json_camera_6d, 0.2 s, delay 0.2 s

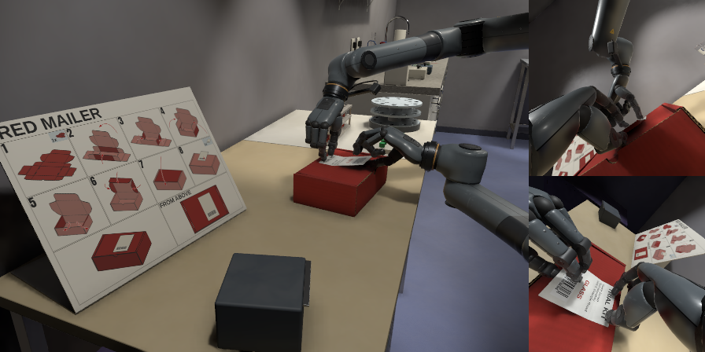R 154 -59 1023, 2 93 37, -65 29 -70, 16, tips 17 24 124, 25 68 124, 6 44 75, -13 41 67. L 236 -49 969, -73 39 56, 49 87 5, 19, tips 18 -27 123, 25 -63 124, 6 -63 125, -13 -41 65. Base. Camera 404, -1 -93 -36
{"right": {"position": [0.154, -0.059, 1.023], "rotation": [0.758, 0.230, -0.610, -0.652, 0.290, -0.701], "gripper": 0.016, "thumb": [0.017, 0.024, 0.124], "index": [0.025, 0.068, 0.124], "middle": [0.006, 0.044, 0.075], "ring": [-0.013, 0.041, 0.067]}, "left": {"position": [0.236, -0.049, 0.969], "rotation": [0.467, -0.309, 0.828, 0.493, 0.869, 0.046], "gripper": 0.019, "thumb": [0.018, -0.027, 0.123], "index": [0.025, -0.063, 0.124], "middle": [0.006, -0.063, 0.125], "ring": [-0.013, -0.041, 0.065]}, "base": [0.000, 0.000, 0.000]}

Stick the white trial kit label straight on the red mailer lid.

{"right": {"position": [0.155, -0.053, 1.027], "rotation": [0.758, 0.229, -0.611, -0.652, 0.301, -0.696], "gripper": 0.018, "thumb": [0.016, 0.024, 0.123], "index": [0.025, 0.074, 0.125], "middle": [0.006, 0.044, 0.076], "ring": [-0.013, 0.041, 0.067]}, "left": {"position": [0.265, -0.042, 0.944], "rotation": [0.468, -0.309, 0.828, 0.495, 0.868, 0.044], "gripper": 0.025, "thumb": [0.017, -0.023, 0.124], "index": [0.025, -0.065, 0.125], "middle": [0.006, -0.065, 0.125], "ring": [-0.013, -0.041, 0.066]}, "base": [0.000, 0.000, 0.000]}
